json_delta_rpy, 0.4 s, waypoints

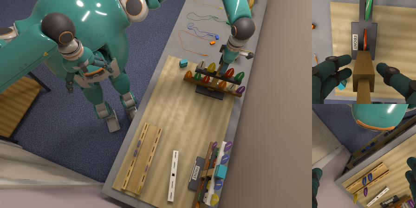R 263 -15 381, 0 0 -100, -19 98 0, 126, tips 0 -75 146, 12 74 147, -12 74 147. L 345 511 221, 1 0 -100, 72 -70 0, 38, tips 0 28 145, 12 -27 147, -12 -27 146. Base. Camera 664 57 985, -34 15 -93, 41 91 -1

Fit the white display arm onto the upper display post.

{"right": {"position": {"x": -0.1, "y": -0.3, "z": -0.3}}, "left": {"position": {"x": 1.0, "y": -3.0, "z": 88.7}, "rotation": {"roll": -0.1, "pitch": 0.3, "yaw": 0.5}, "grip": 0.40, "thumb": {"thumb_x": 0.0, "thumb_y": 6.3, "thumb_z": 0.0}, "index": {"index_x": 0.0, "index_y": -5.4, "index_z": -0.2}, "middle": {"middle_x": 0.0, "middle_y": -6.0, "middle_z": -0.1}}, "base": {"forward": 0.0, "left": -0.1, "turn_left": 0.0}}
